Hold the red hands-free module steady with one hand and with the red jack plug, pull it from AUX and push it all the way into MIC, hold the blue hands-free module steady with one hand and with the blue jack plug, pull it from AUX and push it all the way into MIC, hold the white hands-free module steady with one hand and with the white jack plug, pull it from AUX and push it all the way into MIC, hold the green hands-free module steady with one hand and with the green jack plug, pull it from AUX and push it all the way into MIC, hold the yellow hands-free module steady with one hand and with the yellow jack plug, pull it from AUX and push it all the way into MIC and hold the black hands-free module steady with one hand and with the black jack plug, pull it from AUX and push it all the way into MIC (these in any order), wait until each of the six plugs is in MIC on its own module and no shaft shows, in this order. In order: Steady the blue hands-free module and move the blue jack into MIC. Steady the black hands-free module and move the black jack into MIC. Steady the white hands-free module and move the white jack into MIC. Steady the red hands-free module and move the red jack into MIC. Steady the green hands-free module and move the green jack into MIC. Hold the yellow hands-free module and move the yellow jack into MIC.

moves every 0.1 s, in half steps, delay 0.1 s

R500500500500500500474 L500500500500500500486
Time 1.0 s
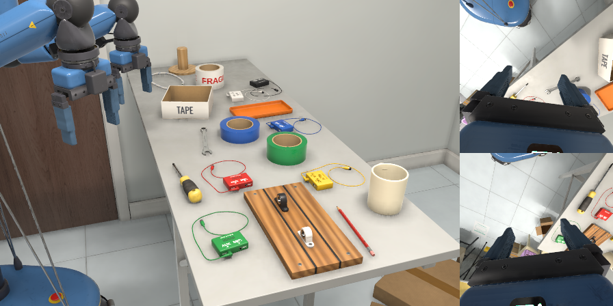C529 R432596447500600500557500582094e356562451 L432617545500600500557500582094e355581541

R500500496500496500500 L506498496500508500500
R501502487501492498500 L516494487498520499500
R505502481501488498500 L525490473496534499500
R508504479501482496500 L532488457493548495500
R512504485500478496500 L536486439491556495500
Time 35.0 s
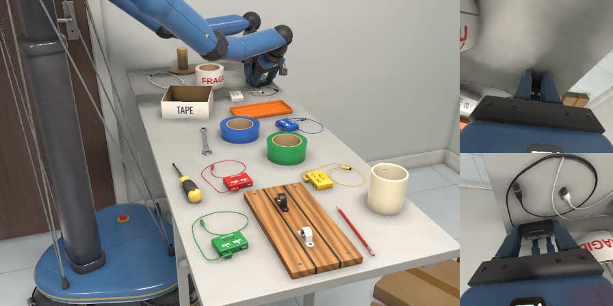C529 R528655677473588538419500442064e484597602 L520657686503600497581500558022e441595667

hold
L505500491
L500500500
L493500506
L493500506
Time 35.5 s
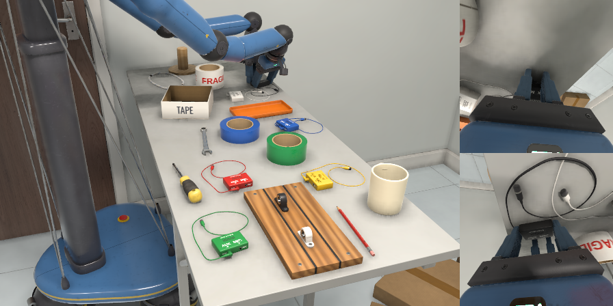C529 R529655677473589538419500442064e484597602 L521657686503600497581500558022e442595667

hold
hold
hold
L500500500500500500524
hold
hold
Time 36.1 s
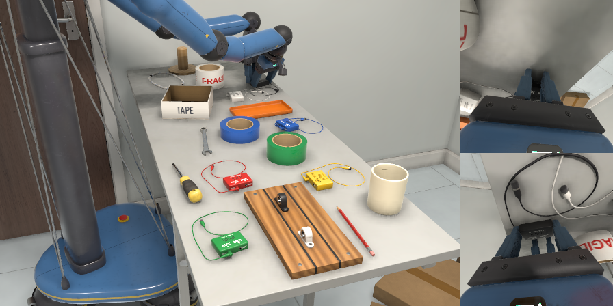C529 R528655677473588538419500442064e484597602 L520657686503600496581500558022e441596667

hold
hold
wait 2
L499498502
L501496503
L501494503
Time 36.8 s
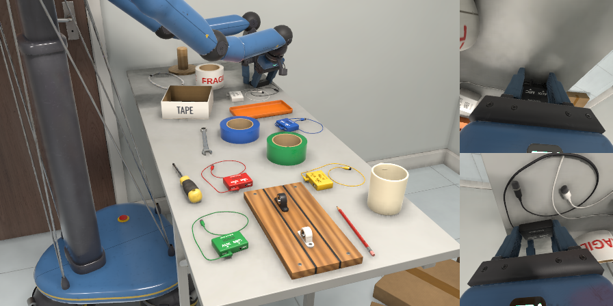C529 R528655677473588538418500442064e484597602 L520657687503600496581500558046e441596667

L502488505
L502480505
L502474505
L500474504
L501480503
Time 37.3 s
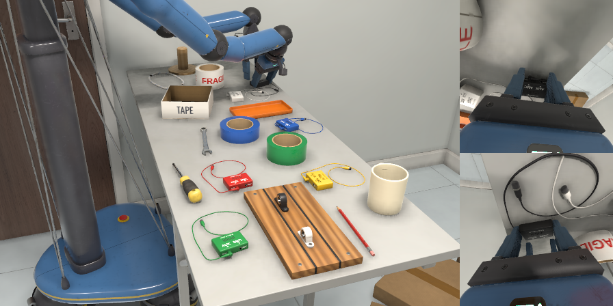C529 R528655677473588538418500442064e484597602 L520653688503600496581499558046e442595668

hold
hold
hold
R498500499500500500516 L498500499500500500522
hold
hold
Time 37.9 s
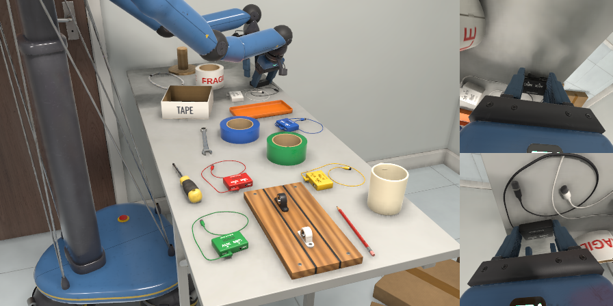C529 R528655677473588538418500442064e484597602 L520651688503600496581500558046e442595668

hold
hold
R500498500
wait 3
R500496500 L500496500
R500486500e501484503 L500486500e502484501
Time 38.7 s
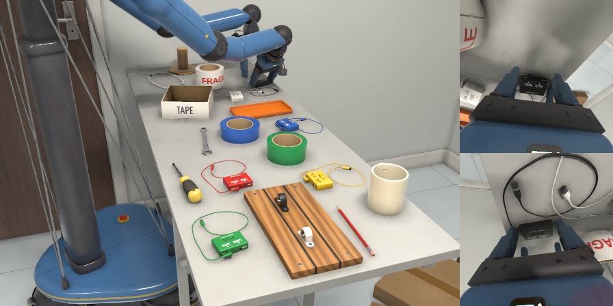C529 R528655677473588538418500442080e484597602 L520651688503600496581500558068e442595668

R500472500e501468503 L500470500e502468501
R500458500e502458501 L500458500e502458501
R498448499e500458500 L498450499e502458501
R498446499e500458500 L498446499e502456501
R498452499e500458500 L498452499e500456500
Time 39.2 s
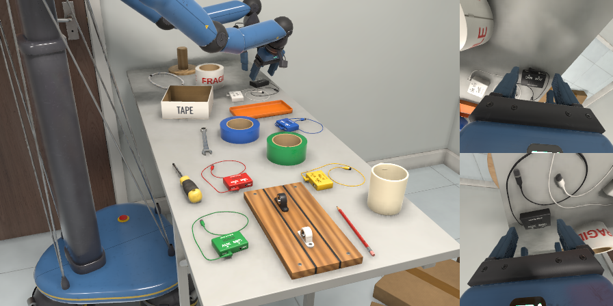C529 R528646677473588538418500442080e484589602 L521642688503600496581500558068e442587668

R500454500e500456500 L500454500e502456501
R500458500e502456501 L500458500e502456501
R500458500e502456501 L500458500e502456501
R500456500e500456500 L498456499e500458500
R500456500e500456500 L498456499e500456500
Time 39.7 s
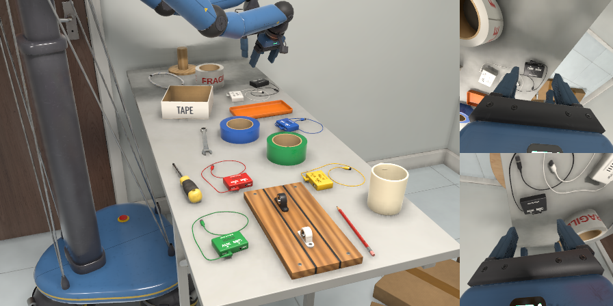C529 R528634677473588538418500442080e484577602 L521629688503600496581500558068e442574668

R500458500e500456500 L500460500e502456501
R500466500e502458501 L500466500e502458501
R500478500e502466501 L500476500e500468500
hold
hold
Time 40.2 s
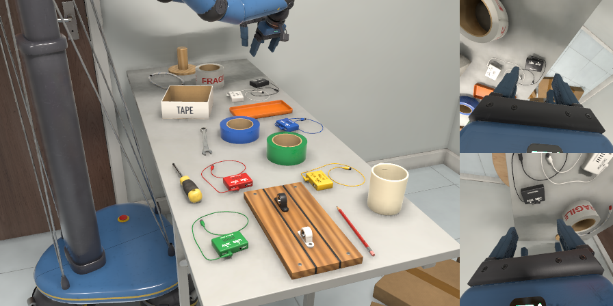C529 R528624677473588538418500442080e484566602 L520620688503600496581500558068e442563668

L500500500
hold
hold
R502482490494508504500 L486482497500496500500
R506468479490516509500 L472470494500488500500
